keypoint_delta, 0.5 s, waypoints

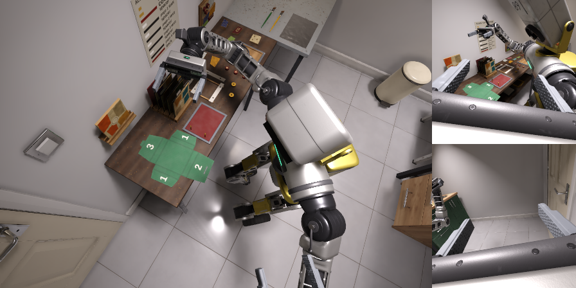R -81 532 370, -28 7 -96, -96 1 28, 110. L 179 503 -71, -20 7 98, 95 26 17, 110. Base. Camera 981, 6 93 37, 100 -7 0

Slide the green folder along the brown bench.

R500500500500499500500499500 L500500500501500500501500500 B579500500
